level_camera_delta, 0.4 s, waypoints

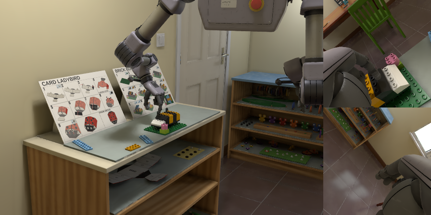R 654 389 1552, 30 95 -8, 56 -11 82, 96, tips 15 -12 123, 26 105 124, 5 106 125, -16 106 122, -40 102 103. L -31 456 1709, 0 100 0, -80 0 60, 43, tips 16 -7 121, 24 -86 124, 5 -44 74, -11 -40 66, -27 -38 60. Base. Camera 1361, 0 25 97, 100 -1 0

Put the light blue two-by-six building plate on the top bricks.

R500500500t500500500 L460529486500507500479t500486487i499512486m500500499r500501500l500500500 B500500500
